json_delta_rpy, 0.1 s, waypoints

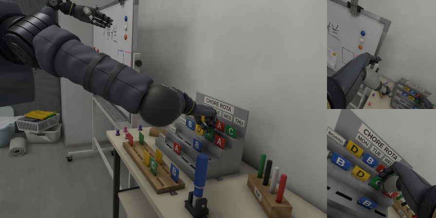R 603 -456 151, 35 -21 -91, 80 -44 40, 0, tips 15 41 124, 24 55 125, 6 54 125, -10 42 56, -22 42 51. L 580 111 539, 25 -83 -49, -97 -20 -15, 96, tips 15 12 123, 21 -106 124, 4 -106 125, -13 -107 122, -28 -104 102. Base. Camera -267 -816 468, 81 53 -26, 56 -82 7

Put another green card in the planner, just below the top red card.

{"right": {"position": {"x": 2.8, "y": -0.5, "z": -12.0}, "rotation": {"roll": 0.0, "pitch": -0.1, "yaw": 0.0}, "thumb": {"thumb_x": 1.0, "thumb_y": 11.8, "thumb_z": -4.1}, "index": {"index_x": -0.8, "index_y": -3.6, "index_z": -1.2}, "middle": {"middle_x": -0.3, "middle_y": -5.6, "middle_z": -2.6}, "ring": {"ring_x": 0.7, "ring_y": -0.5, "ring_z": 0.6}, "little": {"little_x": 0.4, "little_y": 0.0, "little_z": -0.2}}, "left": {"position": {"x": 0.0, "y": -0.4, "z": 0.4}}, "base": {"forward": 0.6, "left": 0.0, "turn_left": 0.0}}
